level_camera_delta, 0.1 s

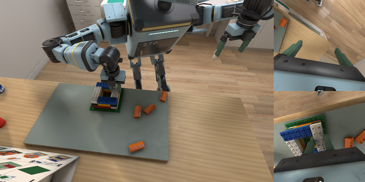R -112 598 498, 0 100 0, 100 0 -10, 30. L 412 404 559, 0 100 0, 97 0 24, 110. Base. Camera 683, 0 77 63, 100 0 0

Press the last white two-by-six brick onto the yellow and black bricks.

R500505500500500500490 L500500500 B500500500
